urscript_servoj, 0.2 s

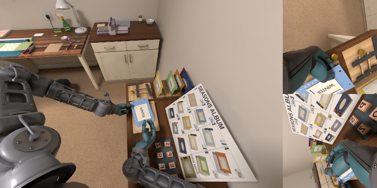R joints 61 1 -116 108 -24 -89 -123, 376 188 122, 60 77 23, 67 -32 -67, 22, tips 15 29 125, 24 65 125, 6 65 125, -10 40 66. L joints 46 95 -95 130 6 -29 -120, 401 374 21, 90 -33 -27, 19 -26 95, 14, tips 15 -32 124, 24 -61 126, 6 -62 125, -10 -41 66. Torso joints 435. Base. Head 48 55. Camera 209 54 685, 39 43 -82, 74 -67 0
servoj([1.0721, 0.0260, -2.0319, 1.8854, -0.4118, -1.5579, -2.1392]) # right
rq_move(197) # right
set_thumb([0.015, 0.029, 0.125]) # right
set_index([0.024, 0.065, 0.125]) # right
set_middle([0.006, 0.065, 0.125]) # right
set_ring([-0.010, 0.040, 0.066]) # right
servoj([0.8001, 1.6588, -1.6619, 2.2728, 0.1127, -0.5106, -2.0873]) # left
rq_move(217) # left
set_thumb([0.015, -0.032, 0.124]) # left
set_index([0.024, -0.061, 0.126]) # left
set_middle([0.006, -0.062, 0.125]) # left
set_ring([-0.010, -0.041, 0.066]) # left
set_torso([0.435])
set_base([0.000, 0.000, 0.0000])
set_head([0.8316, 0.9531])

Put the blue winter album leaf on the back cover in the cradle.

set_thumb([0.015, 0.028, 0.125]) # right
set_middle([0.006, 0.066, 0.125]) # right
set_ring([-0.010, 0.040, 0.065]) # right
servoj([0.8038, 1.6381, -1.6472, 2.2640, 0.1453, -0.5241, -2.1100]) # left
rq_move(216) # left
set_thumb([0.015, -0.033, 0.124]) # left
set_middle([0.005, -0.062, 0.125]) # left
set_base([0.000, 0.000, 0.0003])
